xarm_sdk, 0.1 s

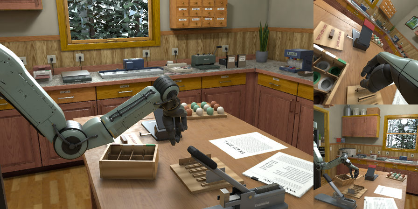R 425 504 116, 8 2 -100, -20 98 1, 8, tips 20 43 149, 31 70 150, 8 70 150, -13 48 80. Base. Camera 865 -515 574, -43 86 -27, 90 44 -2
arm.set_servo_cartesian([424.5, 504.3, 116.0, 179.5, 4.7, -168.5])
arm.set_gripper_position(61)
arm.move_thumb(19.6, 42.6, 148.7)
arm.move_index(30.6, 69.8, 150.2)
arm.move_middle(7.9, 70.0, 149.6)
arm.move_ring(-13.3, 48.4, 79.7)
base.move(0.0, 0.0, 0.0)

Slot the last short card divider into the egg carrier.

arm.set_servo_cartesian([453.5, 520.5, 113.1, 179.7, 6.1, -156.3])
arm.move_thumb(19.7, 42.4, 148.8)
arm.move_index(30.6, 69.4, 150.4)
arm.move_middle(7.9, 70.1, 149.4)
arm.move_ring(-13.3, 48.3, 79.5)
base.move(0.2, 0.0, 0.0)
